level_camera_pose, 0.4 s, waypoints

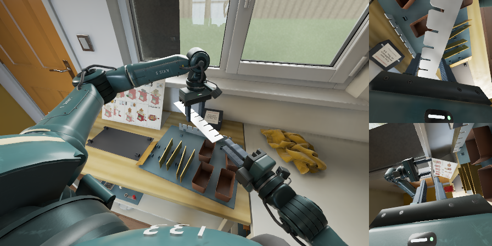R 133 315 275, -48 0 88, -1 100 0, 21. L 40 315 432, 0 100 0, -87 1 -49, 47. Base. Head 31 39. Camera 1325, 0 63 78, 100 0 0
R533579319452500588499600500021 L510579358500600500413501451047 B500500500 E500500

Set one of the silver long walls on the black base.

R525580332451500587502600501021 L510579358500600500413500451037 E499500
